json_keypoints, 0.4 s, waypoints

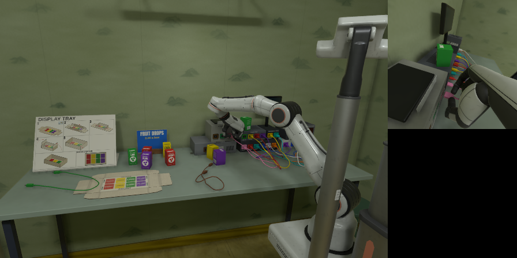R 759 138 934, 37 -2 -93, -7 -100 -1, 2, tips 25 51 154, 26 83 157, 9 64 89, -15 62 79, -32 60 72. Base. Camera -563 670 1391, 94 -21 -27, -21 -98 1
{"arm": {"points": [714.6, 140.8, 1045.6, 759.9, 149.2, 934.2, 758.3, 127.5, 934.1], "thumb": [24.6, 50.8, 154.2], "index": [25.6, 83.3, 157.3], "middle": [8.9, 64.3, 88.8], "ring": [-14.7, 61.9, 78.7], "little": [-31.6, 59.7, 71.8]}, "base": [0.0, 0.0, 0.000]}

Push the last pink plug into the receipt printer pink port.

{"arm": {"points": [719.1, 140.4, 1045.8, 764.2, 147.9, 934.4, 762.9, 127.9, 934.3], "thumb": [29.4, 76.0, 140.8], "index": [30.6, 58.3, 141.3], "middle": [8.9, 64.0, 88.4], "ring": [-15.0, 62.1, 78.2], "little": [-30.8, 59.6, 72.2]}, "base": [-0.1, 0.0, 0.000]}
